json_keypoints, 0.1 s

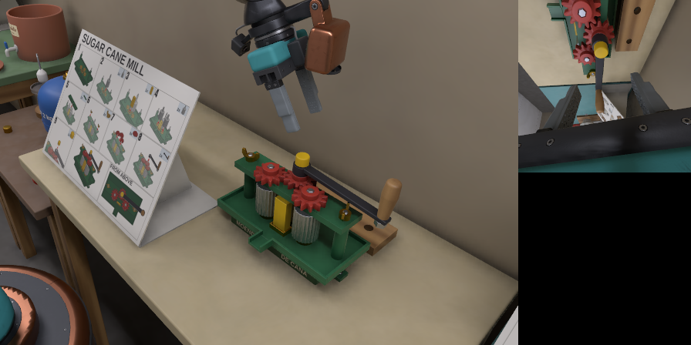R 623 -413 259, 17 -43 -88, 93 37 0, 70. Base. Camera 172 -875 591, 51 64 -57, 80 -60 4
{"arm": {"points": [602.1, -360.6, 365.4, 580.9, -429.3, 259.3, 664.4, -396.0, 259.2]}, "base": [0.0, 0.0, 0.000]}

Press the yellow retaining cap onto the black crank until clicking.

{"arm": {"points": [614.1, -390.5, 400.5, 580.3, -424.0, 281.5, 663.5, -389.9, 282.3]}, "base": [0.0, 0.1, 0.000]}
